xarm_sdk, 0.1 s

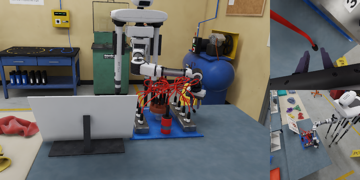R 698 294 59, -18 15 -97, -66 -75 1, 32. Base. Camera 1907 -282 605, -93 14 -33, 14 99 4
arm.set_servo_cartesian([697.7, 294.4, 58.8, 179.6, 13.5, -41.1])
arm.set_gripper_position(244)
base.move(0.0, 0.0, 0.0)

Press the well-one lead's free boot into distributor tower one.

arm.set_servo_cartesian([698.0, 294.4, 58.6, 179.7, 13.3, -41.0])
base.move(-0.1, 0.0, 0.0)
